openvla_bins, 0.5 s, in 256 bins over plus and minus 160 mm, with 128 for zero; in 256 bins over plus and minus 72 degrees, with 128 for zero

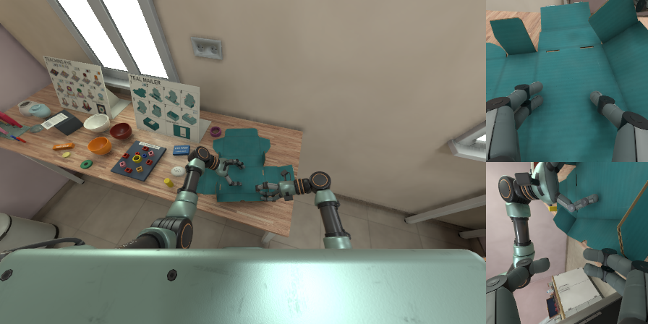R 61 128 658, -93 21 31, 38 50 78, 44, tips 0 -32 129, 12 29 131, -12 30 131. L -13 66 809, 73 37 57, -10 89 -45, 71, tips 0 44 145, 12 -44 146, -12 -44 147. Base. Head 0 57. Camera 739, 0 -54 -84

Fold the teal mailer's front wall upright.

124 86 155 128 128 128 90 128 128 128 128 128 128 128 128 128 128 128 128 128 128 128 171 128 128 129 128 128 128 128 128 128 128 128 128 128 128
